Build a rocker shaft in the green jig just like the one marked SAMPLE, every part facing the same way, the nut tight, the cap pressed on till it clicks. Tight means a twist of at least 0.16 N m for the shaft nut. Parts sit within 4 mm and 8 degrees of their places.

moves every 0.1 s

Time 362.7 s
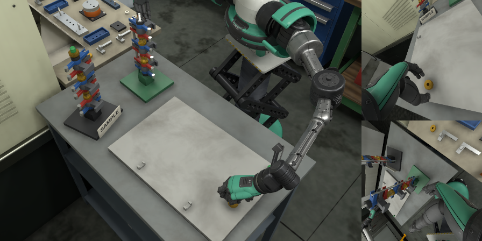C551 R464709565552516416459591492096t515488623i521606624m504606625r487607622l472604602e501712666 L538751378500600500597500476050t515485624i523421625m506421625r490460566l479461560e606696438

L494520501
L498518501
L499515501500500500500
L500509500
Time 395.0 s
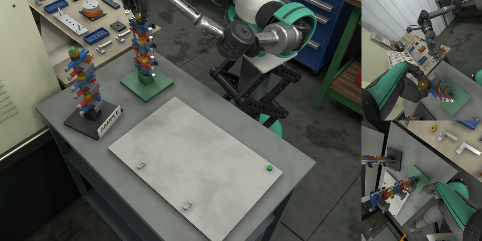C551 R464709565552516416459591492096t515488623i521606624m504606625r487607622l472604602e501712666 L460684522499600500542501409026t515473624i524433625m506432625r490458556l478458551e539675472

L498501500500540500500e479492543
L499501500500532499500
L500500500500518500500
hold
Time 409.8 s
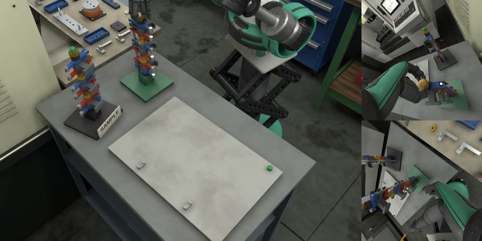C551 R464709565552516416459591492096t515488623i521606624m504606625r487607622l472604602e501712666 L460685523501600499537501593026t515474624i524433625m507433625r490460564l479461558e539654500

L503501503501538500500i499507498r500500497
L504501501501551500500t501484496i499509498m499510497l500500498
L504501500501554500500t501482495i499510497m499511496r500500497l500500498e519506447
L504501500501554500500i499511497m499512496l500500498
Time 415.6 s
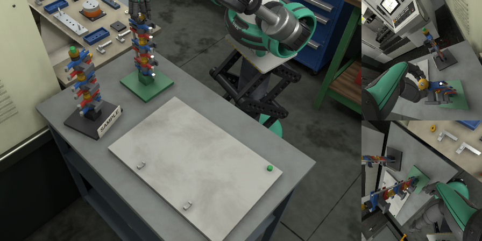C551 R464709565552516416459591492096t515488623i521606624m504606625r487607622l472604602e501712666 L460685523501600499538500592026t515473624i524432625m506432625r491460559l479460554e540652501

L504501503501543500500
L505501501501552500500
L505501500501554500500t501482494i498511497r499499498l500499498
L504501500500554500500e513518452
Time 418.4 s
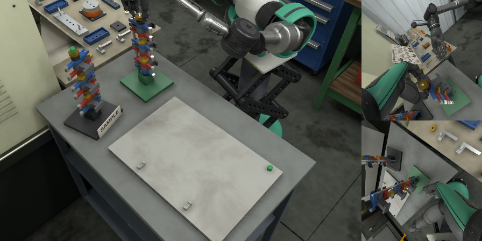C551 R464709564552516416459591492096t515488623i521606624m504606625r487607622l472604602e501712666 L460685523500600499568500427035t514478624i524428625m505428626r490457556l478458551e543669469

L500499501500447500500r500502504l500502504
L500499500500447500500i500499500r500501506l501501506e517467508
L499499500500446501500r500501505
L500498500499446501500l501500504e505467531
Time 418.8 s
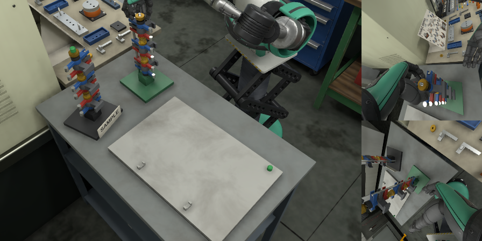C551 R464709565552516416459591492096t515488623i521606624m504606625r487607622l472604602e501712666 L460685523500600500600500494040t515481624i524426625m506426626r490459563l479461557e551657471

L500499500499446500500l500500502
L500498499499446500500r500500502e492478547
L500498500499446500500r500500501
L500498500499446500500e474506547
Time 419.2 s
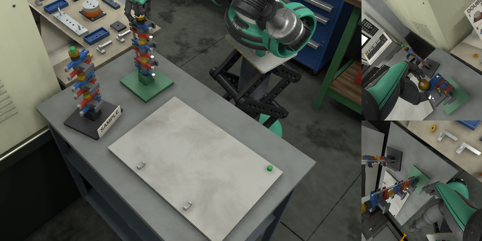C551 R464709565552516416459591492096t515488623i521606624m504606625r487607622l472604602e501712666 L460685522500600500582500558040t515481624i524426625m506426626r490460566l479461559e548648488

L500499501499449499500e468522543
L501501500500467499500
hold
hold
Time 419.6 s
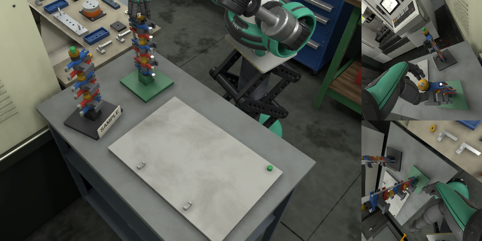C551 R464709565552516416459591492096t515488623i521606624m504606625r487607622l472604602e501712666 L460685522500600500537500593040t515481624i524426625m506426626r490460566l478461559e539653500

hold
hold
L500500501
hold
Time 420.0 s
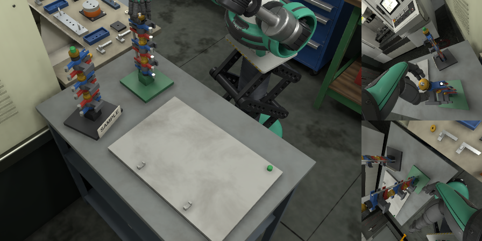C551 R464709565552516416459591492096t515488623i521606624m504606625r487607622l472604602e501712666 L460685522501600500537500593040t515481624i524426625m506426626r490460566l478461559e539653500

hold
L501499500
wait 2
Lt500497500i500502500m500503500
Lt500495500i500504500m500506500
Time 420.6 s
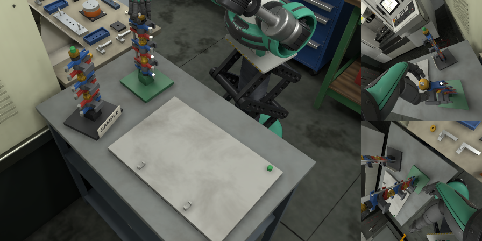C551 R464709565552516416459591492096t515488623i521606624m504606625r487607622l472604602e501712666 L460685523501600500537500593037t515479624i524427625m506428626r490460566l478461559e539653500

Li500504500
Lt500496500i500504500m500506500
Lt500497500i500504500m500506499
Lt500501500i500504500m500501499
Lt500497500i500501500m500503499
Lt501489498i499503499m500506498r500500498l500500499
Lt501485496i499505498m500508497r500500497l501500497
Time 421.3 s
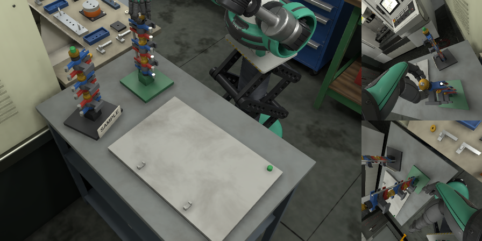C551 R464709565552516416459591492096t515488623i521606624m504606625r487607622l472604602e501712666 L460685522501600500537500593028t515475624i524432625m506433625r490460565l478461559e539653500

L501500502r500500497
L502501503500503500500t501486497i499507499m500509498r500500497l501499497
L503500504500521500500r500500497
L504500504500541500500i499508498m499510497r500500497l500500498
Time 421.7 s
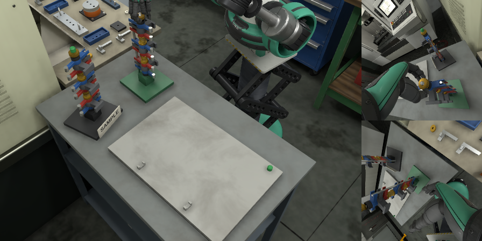C551 R464709565552516416459591492096t515488623i521606624m504606625r487607622l472604602e501712666 L460685523501600499547500588027t516473624i524431626m506432626r490460561l479460555e541653496

L504501502501552500500t500486496i499510498m499512496r500500497l500500498
L504501501501554500500t500484495i499512497m500513495l500500498e518509448
L504501501501555500500t499483495r500499497l500499498e514516453
L504501501501555500500l500499498e510523458
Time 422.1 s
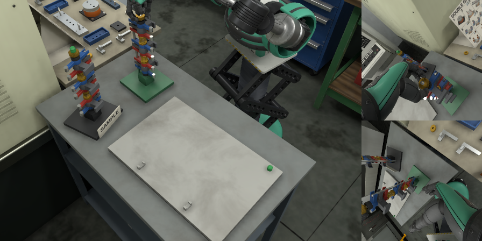C551 R464709564552516416459591492096t515488623i521606624m504606625r487607622l472604602e501712666 L461685523500600499594500533026t516472624i525431626m506432626r490460558l479460553e548656476

L503501500501555500500i498512497e505529465
L503501499501554500500t500484495r499499499l500499499
L502501499501554500500
L501501499501555500500
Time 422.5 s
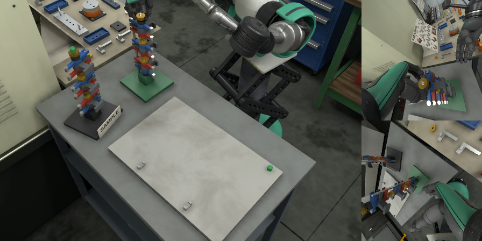C551 R464709565552516416459591492096t515488623i521606624m504606625r487607622l472604602e501712666 L461685522499600499591500458026t515472624i524431625m506432626r490458557l478458551e547668466

L500501500501555500500t502483495r500498499
L500501500501554500500e474514525
L500500500500549500500
L499500500500543500500
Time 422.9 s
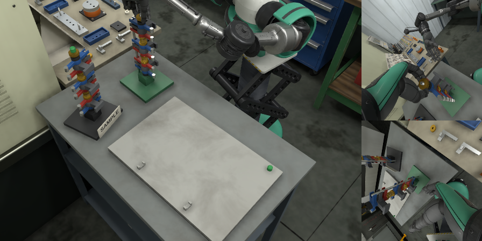C551 R464709565552516416459591492096t515488623i521606624m504606625r487607622l472604602e501712666 L461685521499600500537500407026t515473624i524432625m506433626r490457556l478458551e537675474

L499500500500534499500
L500500500500519500500
L501500500500507500500
Lt500483495i498509497m499510496e502496501
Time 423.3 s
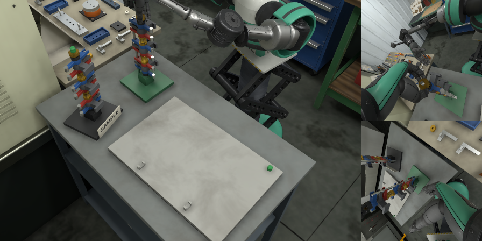C551 R464709565552516416459591492096t515488623i521606624m504606625r487607622l472604602e501712666 L460685521499600501506501400026t516474624i524432625m506434625r490457556l478458551e532674486

Lt499487497i499507498m500508498
Lm500508497
hold
Lm500508497
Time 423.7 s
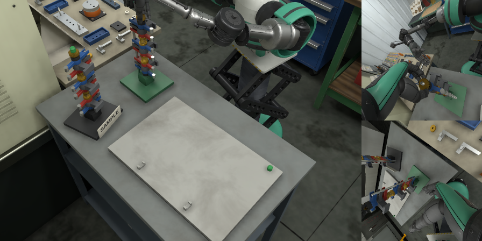C551 R464709565552516416459591492096t515488623i521606624m504606625r487607622l472604602e501712666 L460685521499600500506501400026t516474624i524432625m506434626r490457556l478458551e532672486

L500500502t500493499i499503500m500504499
L500498505t500499500i499500500m500500501
L500498506500491500500t500501500i500499500m500499500
L500499504500475500500t500501500i500498500m500498500e514501466
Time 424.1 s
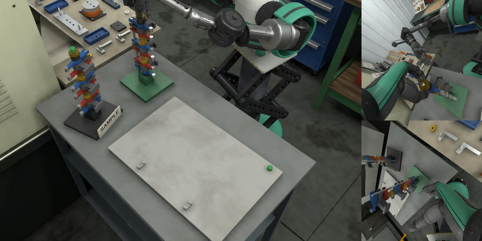C551 R464709565552516416459591492096t515488623i521606624m504606625r487607622l472604602e501712666 L460684523499600500515500401030t514477625i524432625m506433626r490457556l478458551e533672485

L501499501500463500500t501501500i501497500m500497500e523498456
L501499499500455500500t501501500i500497500m500497500
L501499500500449501500t501504500i500496500m500494500r500502504l500502502
L500499501500446501500m500495499r500501503l500501502e528479479
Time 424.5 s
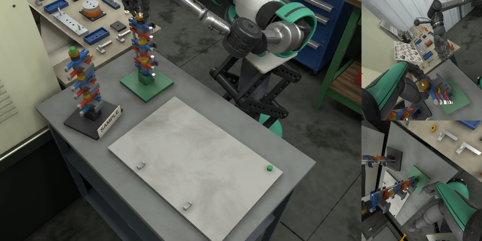C551 R464709565552516416459591492096t515488623i521606624m504606625r487607622l472604602e501712666 L460684523500600499573499432037t515480625i524427625m506428626r490458558l478459552e543670470

L500499501501446501500t500502500r500502507l501502505
L500499500500447501500l500500504
L500499500500447500500r500500504l500501502e513466517
L500499500500446500500r500500502l500500502
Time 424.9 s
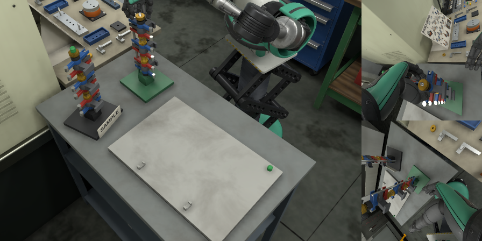C551 R464709565552516416459591492096t515488623i521606624m504606625r487607622l472604602e501712666 L460684523501600500600500502040t516481625i524426625m506425625r490459563l478460556e550658471

L500499500499446500500r500500502
L500499500499446500500e492479545
L499499499499446500500r500500502l500500502
L499499499499446500500e476503548
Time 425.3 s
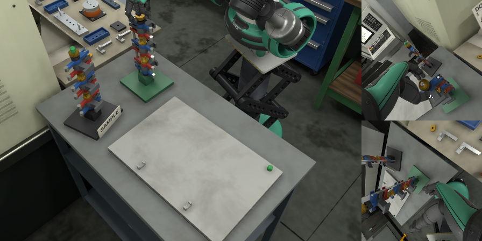C551 R464709565552516416459591492096t515488623i521606624m504606625r487607622l472604602e501712666 L460684522500600500570500571040t516481625i524426625m506425625r490459566l478460559e547649487

L501499500499448499500l501500501
L502500501499466499500l501501501
L501501501499486499500r500501500
L501500500
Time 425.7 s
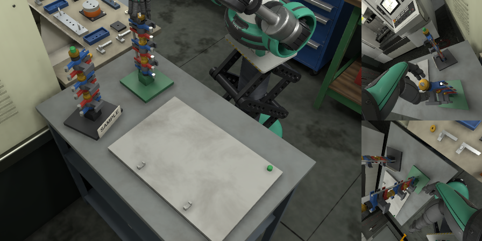C551 R464709565552516416459591492096t515488623i521606624m504606625r487607622l472604602e501712666 L460684523501600499536500593040t516481625i524426625m506425625r490460566l479461560e540652501

hold
L501500500500500500500
L500500501
Lt499494500i500505500m500505500
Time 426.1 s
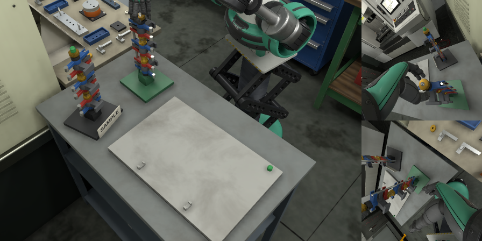C551 R464709565552516416459591492096t515488623i521606624m504606625r487607622l472604602e501712666 L460684522501600499536500593040t516481625i524426625m506425625r490460566l479461560e540652501

hold
Lt500494500i500505500m500505500
Lt500495500i499505500m500505500
Lt500499500i499505500m500505500
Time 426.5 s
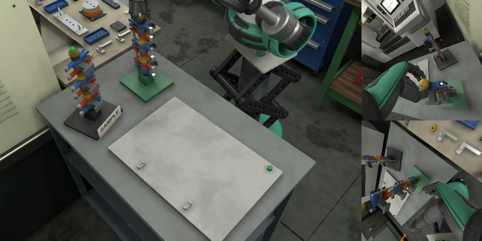C551 R464709565552516416459591492096t515488623i521606624m504606625r487607622l472604602e501712666 L460684523501600499536500593029t515475625i524432626m506432626r490460566l479461560e540652501

Lt500496499i499502500m500501500
Lt501488497i499504499m500503498r500499498l500499498
Lt502480494i499507497m500506497r500500497l501500497
Lt502478494i499510497m500509497r500500497l501500497
Li499511497m500510497r500500497l501500497
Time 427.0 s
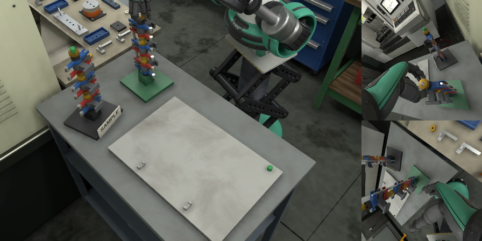C551 R464709565552516416459591492096t515488623i521606624m504606625r487607622l472604602e501712666 L460684523501600499536500593026t515473624i524432625m506432625r490460563l479461557e540652501

L501499500r500500497
L501500502r500500497l500500498
L502500503500510500500r500500497l500500498
L503500503500530500500
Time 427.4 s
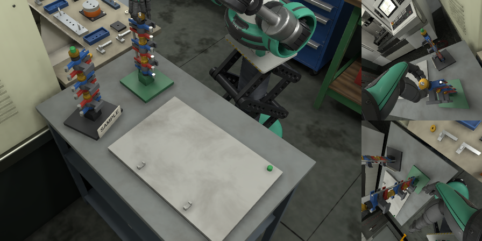C551 R464709565552516416459591492096t515488623i521606624m504606625r487607622l472604602e501712666 L460684523501600499546501589026t515473624i524432625m507432625r490460560l479461554e541652500

L504500502501546500500r500499497l500499498
L505501501501553500500
L504501500501554500500e517512448
L504501500501555500500t500482494m499511496r499499499l500499499e513518454
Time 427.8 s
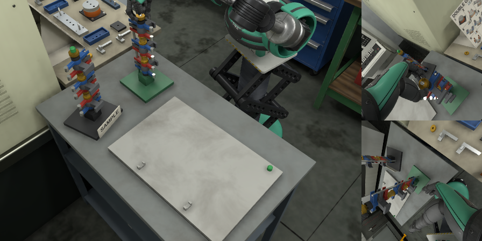C551 R464709564552516416459591492096t515488623i521606624m504606625r487607622l472604602e501712666 L461684523500600499590500544026t516472624i524431626m507431625r491459558l479460552e547653479

L503501499501555500500e508525460
L503501499501554500500
L502501498501554500500i498513497r500499499l500499499
L501500498501554500500
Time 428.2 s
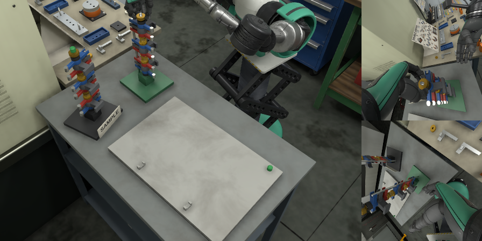C551 R464709565552516416459591492096t515488623i521606624m504606625r487607622l472604602e501712666 L461684522499600499591500459026t515472624i524432626m506431625r490458557l478458551e548665466

L500500498501554500500
L499500499501554500500e477520516
L499500499501552500500
L499500499500546500500
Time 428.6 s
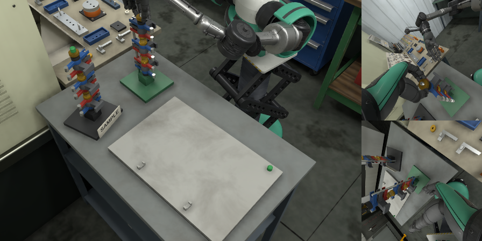C551 R464709565552516416459591492096t515488623i521606624m504606625r487607622l472604602e501712666 L461684522499600501539501408026t515473624i524432626m506432625r490458556l478458551e539674472

L498501499500541500500
L499500500500529500500e484492540
hold
L500500499499503500500
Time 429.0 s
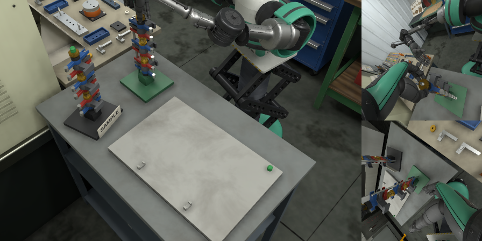C551 R464709565552516416459591492096t515488623i521606624m504606625r487607622l472604602e501712666 L460684522499600501507501400026t515473624i524433626m506432625r490458556l478458551e533672486

hold
hold
hold
L500500504t501483495i499509497m500508497r500499499
